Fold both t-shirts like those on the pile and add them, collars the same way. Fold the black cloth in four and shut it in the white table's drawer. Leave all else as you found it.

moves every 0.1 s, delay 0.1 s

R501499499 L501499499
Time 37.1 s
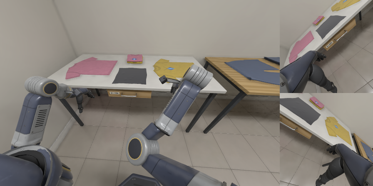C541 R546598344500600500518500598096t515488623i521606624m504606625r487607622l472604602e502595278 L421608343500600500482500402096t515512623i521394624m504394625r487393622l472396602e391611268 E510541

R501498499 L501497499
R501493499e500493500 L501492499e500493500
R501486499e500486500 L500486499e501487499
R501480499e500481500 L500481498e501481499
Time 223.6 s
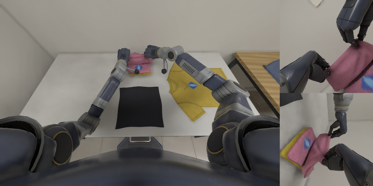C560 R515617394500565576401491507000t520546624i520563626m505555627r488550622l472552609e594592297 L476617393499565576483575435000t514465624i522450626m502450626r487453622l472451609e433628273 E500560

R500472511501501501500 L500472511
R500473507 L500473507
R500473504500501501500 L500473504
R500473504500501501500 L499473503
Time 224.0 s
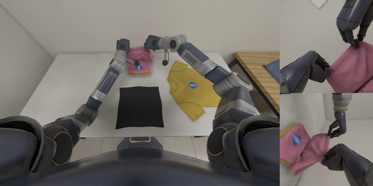C560 R515605399499564576401489508000t520546624i520563626m505555627r488550622l472552609e592585301 L476606398499565576484575436000t514465624i522450626m502450626r487453622l472451609e430623282 E500560

R500474504500501501500 L499474504
R500475504e497485507 L499474505
R500474504500501501500e497483507 L499474505
R500474503 L499474502
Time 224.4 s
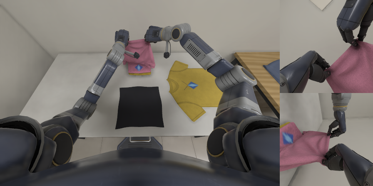C560 R515594401499565576401488509000t520546624i520563626m505555627r488550622l472552609e592579304 L476594401499565576483575436000t514465624i522450626m502450626r487453622l472451609e429617288 E500560

R500478493499501501500 L499478492499500500500e493489509
R500482481498501501500 L500482481498500500500
R500483476498501501500 L500483476497500500500
R500484476497501501500 L500484476497500500500
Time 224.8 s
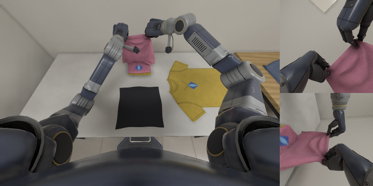C560 R515585395499567575402486511000t520546624i520563626m505555627r488550622l472552609e594573304 L476585395499567574483573434000t514465624i522450626m502450626r487453622l472451609e426613292 E500560

R500484477497502501500 L499484477497500500500
R500486477497501501500e509489495 L499485477497500500500
R500492474496501501500 L500492474497500500500
R500499470496501501500 L500499471496500500500
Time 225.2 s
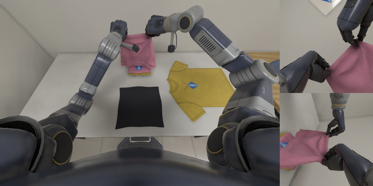C560 R515579387499570572402485513000t520546624i520563626m505555627r488550622l472552609e598569302 L476579386500570572484571431000t514465624i522450626m502450626r487453622l472451609e425612293 E500560

R501502469496500500500 L500502469496499499500e498505493
R501503469496500500500 L501502469496499499500
R501503470496501501500 L500503470496499500500
R500503470496501501500e510499490 L500503470496500500500
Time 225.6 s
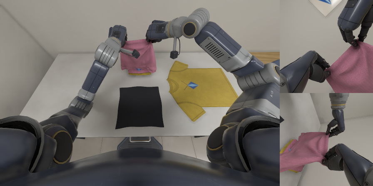C560 R516581373499574568402485515000t520546624i520563626m505555627r488550622l472552609e603569297 L477581373500574568485567427000t514465624i522450626m502450626r487453622l472451609e425615290 E500560

R500503470496501500500 L500503470496500500500
R501503469496501500500 L501503470496499500500
R501503469496500500500 L501503469496499499500
R501503470496500500500 L501503469496499499500
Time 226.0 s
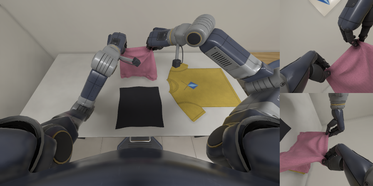C560 R516583360500577563403486517000t520546624i520563626m505555627r488550622l472552609e607569293 L477583360500577564486563424000t514465624i522450626m502450626r487453622l472451609e426618287 E500560

R500503470496501501500e508498491 L500503470496499500500e501501500
R500502472496501501500 L500502472496500500500e501500502
R500501482 L499501483497500500500e502500501
L500500494
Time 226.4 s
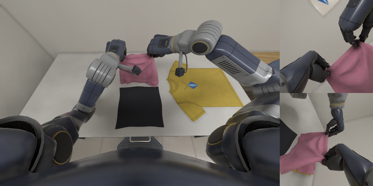C560 R517584348499581559403485519000t520546624i520563626m505555627r488550622l472552609e611569289 L477584348500580559487559420000t514465624i522450626m502451626r487453622l472451609e427620286 E500560

hold
hold
L499500499
hold
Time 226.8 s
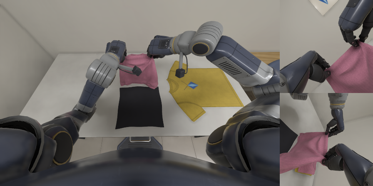C560 R517584348499581559403486519000t520546624i520563626m505555627r488550622l472552609e611569288 L478584347500581559487558420000t514465624i522450626m502451626r487453622l472451609e428619286 E500560

R499499498 L499499498
R499499498
hold
hold
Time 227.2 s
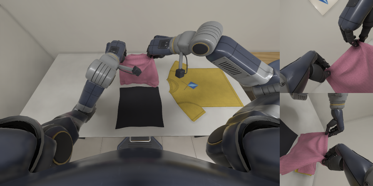C560 R516584348499581559403486519000t520546624i520563626m505555627r488550622l472552609e611569288 L477584347500581559487558420000t514465624i522450626m502451626r487453622l472451609e427620286 E500560

hold
hold
hold
hold
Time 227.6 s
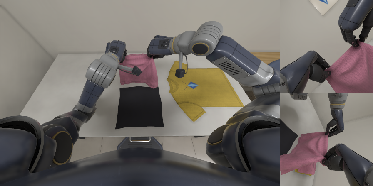C560 R516584348499581559403486519000t520546624i520563626m505555627r488550622l472552609e611569288 L477584347500581559487558420000t514465624i522450626m502451626r487453622l472451609e427620286 E500560

B498504500
B493511500
B488519500
B484526500
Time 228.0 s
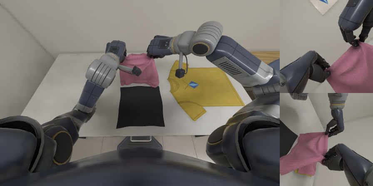C560 R516584347499581559403485519000t520546624i520563626m505555627r488550622l472552609e611569288 L477584347499581558487558419000t514465624i522450626m502451626r487453622l472451609e427620285 E500560

B479534500
B475540501
B471546501
B469550500
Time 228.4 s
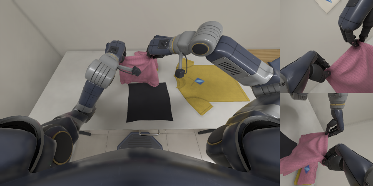C560 R516584347499581559403486518000t520546624i520563626m505555627r488550622l472552609e613569290 L477584347500581559487558420000t514465624i522450626m502451626r487453622l472451609e429620287 E500560

B467553500
B465556501
B464558501
B464558500
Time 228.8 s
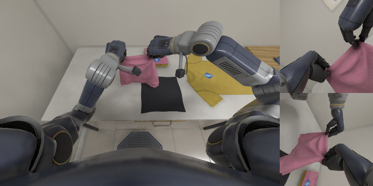C560 R516584347499581559403486519000t520546624i520563626m505555627r488550622l472552609e614569290 L477584347500581559487558420000t514465624i522450626m502451626r487453622l472451609e430620287 E500560

B465556500
B466554501
B468550501
B471546501
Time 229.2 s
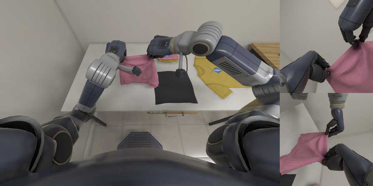C560 R517584348499581559403486519000t520546624i520563626m505555627r488550622l472552609e614569290 L478584347500581559487558420000t514465624i522450626m502451626r487453622l472451609e431620288 E500560

B475541500
B479535500
B483527500
R502500500 B487520500
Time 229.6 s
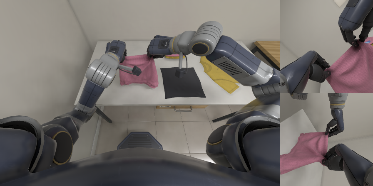C560 R517584348500581559403486519000t520546624i520563626m505555627r488550622l472552609e614569290 L478584348500581559487558420000t514465624i522450626m502451626r487453622l472451609e430620287 E500560

B492512500
hold
hold
hold
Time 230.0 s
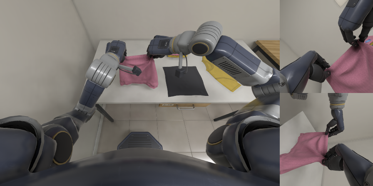C560 R517584348500581559403486519000t520546624i520563626m505555627r488550622l472552609e612569289 L478584348500581559487558420000t514465624i522450626m502451626r487453622l472451609e428620286 E500560

hold
hold
hold
hold
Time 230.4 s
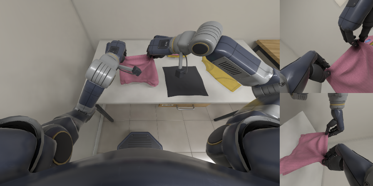C560 R516584348499581559403486519000t520546624i520563626m505555627r488550622l472552609e611569288 L477584347500581559487558420000t514465624i522450626m502451626r487453622l472451609e428620286 E500560

hold
hold
hold
hold
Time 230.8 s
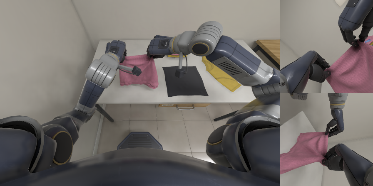C560 R516584348499581559403486519000t520546624i520563626m505555627r488550622l472552609e611569288 L477584347500581559487558420000t514465624i522450626m502451626r487453622l472451609e427620286 E500560

hold
hold
hold
hold
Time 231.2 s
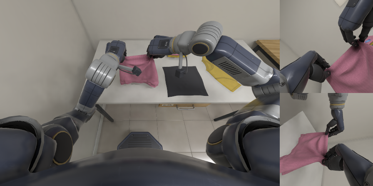C560 R516584348499581559403486519000t520546624i520563626m505555627r488550622l472552609e611569288 L477584347500581559487558420000t514465624i522450626m502451626r487453622l472451609e427620286 E500560

hold
hold
hold
hold
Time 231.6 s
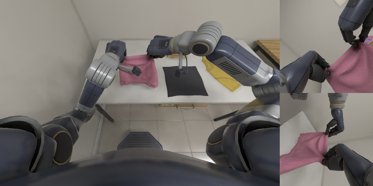C560 R516584348499581559403486519000t520546624i520563626m505555627r488550622l472552609e611569288 L477584347500581559487558420000t514465624i522450626m502451626r487453622l472451609e427620286 E500560

hold
hold
hold
hold
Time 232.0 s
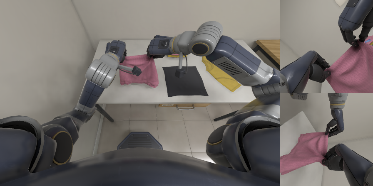C560 R516584348499581559403486519000t520546624i520563626m505555627r488550622l472552609e611569288 L477584347500581559487558420000t514465624i522450626m502451626r487453622l472451609e427620286 E500560

hold
hold
hold
hold
hold
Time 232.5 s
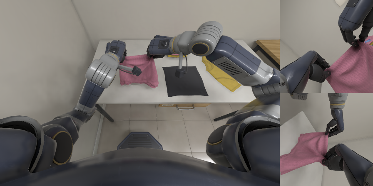C560 R516584348499581559403486519000t520546624i520563626m505555627r488550622l472552609e611569288 L477584347500581559487558420000t514465624i522450626m502451626r487453622l472451609e427620286 E500560

hold
hold
hold
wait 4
R499501498 L499501498
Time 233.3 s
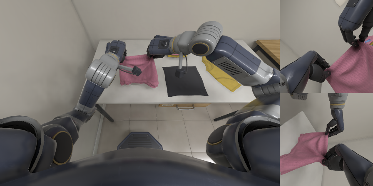C560 R516584348499581559403486519000t520546624i520563626m505555627r488550622l472552609e611569288 L477584347500581559487558420000t514465624i522450626m502451626r487453622l472451609e427620286 E500560

R496507496499500500500 L496506496499500500500
R492513493497500500500 L492512493498500500500
R490516491497500500500 L490516491497500500500
R490516491497501500500 L490517491497500500500
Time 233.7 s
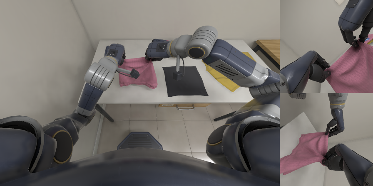C560 R514588346499582557403486519000t520546624i520563626m505555627r488550622l472552609e610570289 L475588345500582557487556418000t514465624i522450626m502451626r487453622l472451609e427622282 E500560

R490516491497500500500 L490516491497500500500
R491516493497500500500 L491516493496500500500
R494514502496500500500 L493514502496500500500
R497512510495500500500 L496512511495500500500
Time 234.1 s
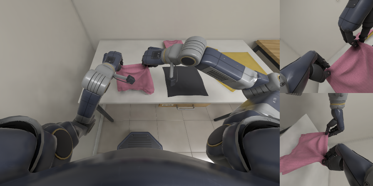C560 R510596343500585553403487520000t520546624i520563626m505555627r488550622l472552609e608574291 L472595343500585552487552416000t514465624i522450626m502451626r487453622l472451609e427628272 E500560

R498510515495500500500e494499507 L497511515494500500500
R498510515495500500500 L498510515495500500500
R498510515495500500500 L498509515495500500500
R498510515495500500500 L498510515495500500500
